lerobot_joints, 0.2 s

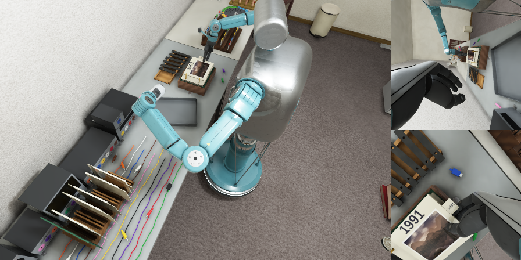R joints 69 63 -81 95 93 -68 112, 452 -273 105, -8 82 -57, 6 -57 -82, 13, tips 16 33 124, 24 61 125, 7 61 126. L joints 30 71 -13 108 123 -62 -99, 469 288 301, 61 -33 -72, 26 94 -21, 15, tips 15 -32 124, 23 -62 126, 6 -62 126. Torso joints 327. Base. Camera -7 870 1110, 21 -51 -83, -89 -46 5
{"right_j1.pos": 68.9, "right_j2.pos": 63.1, "right_j3.pos": -80.6, "right_j4.pos": 95.2, "right_j5.pos": 93.4, "right_j6.pos": -68.4, "right_j7.pos": 111.7, "right_grip.pos": 13, "right_thumb_x.pos": 15.5, "right_thumb_y.pos": 33.3, "right_thumb_z.pos": 124.3, "right_index_x.pos": 24.1, "right_index_y.pos": 61.3, "right_index_z.pos": 125.4, "right_middle_x.pos": 6.9, "right_middle_y.pos": 60.9, "right_middle_z.pos": 125.6, "left_j1.pos": 30.0, "left_j2.pos": 70.7, "left_j3.pos": -13.2, "left_j4.pos": 107.5, "left_j5.pos": 123.0, "left_j6.pos": -62.2, "left_j7.pos": -99.4, "left_grip.pos": 16, "left_thumb_x.pos": 15.2, "left_thumb_y.pos": -31.7, "left_thumb_z.pos": 123.9, "left_index_x.pos": 23.5, "left_index_y.pos": -61.8, "left_index_z.pos": 125.6, "left_middle_x.pos": 6.3, "left_middle_y.pos": -62.3, "left_middle_z.pos": 125.7, "t1.pos": 327.1, "forward.pos": 0.0, "left.pos": 0.0, "turn_left.pos": 0.0}

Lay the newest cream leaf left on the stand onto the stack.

{"right_j1.pos": 68.9, "right_j2.pos": 63.1, "right_j3.pos": -80.5, "right_j4.pos": 95.2, "right_j5.pos": 93.4, "right_j6.pos": -68.3, "right_j7.pos": 111.7, "right_grip.pos": 14, "right_thumb_x.pos": 15.7, "right_thumb_y.pos": 32.4, "right_thumb_z.pos": 124.3, "right_index_x.pos": 23.9, "right_index_y.pos": 60.6, "right_index_z.pos": 125.2, "right_middle_x.pos": 6.9, "right_middle_y.pos": 61.3, "right_middle_z.pos": 125.6, "left_j1.pos": 30.0, "left_j2.pos": 70.7, "left_j3.pos": -13.2, "left_j4.pos": 107.5, "left_j5.pos": 123.0, "left_j6.pos": -62.2, "left_j7.pos": -99.3, "left_grip.pos": 16, "left_thumb_x.pos": 15.3, "left_thumb_y.pos": -31.5, "left_thumb_z.pos": 123.9, "left_index_x.pos": 23.5, "left_index_y.pos": -61.8, "left_index_z.pos": 125.6, "left_middle_x.pos": 6.3, "left_middle_y.pos": -62.1, "left_middle_z.pos": 125.9, "t1.pos": 327.1, "forward.pos": 0.0, "left.pos": 0.0, "turn_left.pos": 0.0}
